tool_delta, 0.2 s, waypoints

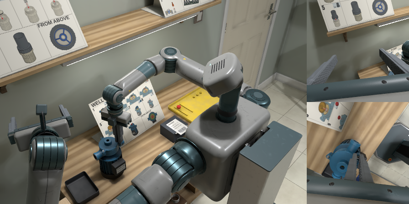R -174 930 926, 0 100 0, 90 0 -43, 7. L -357 543 647, -44 28 85, 89 3 45, 128. Base. Camera 1939, -1 61 79, 100 1 0

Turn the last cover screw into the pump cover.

R500500500500501501493 L500500500 B500500500
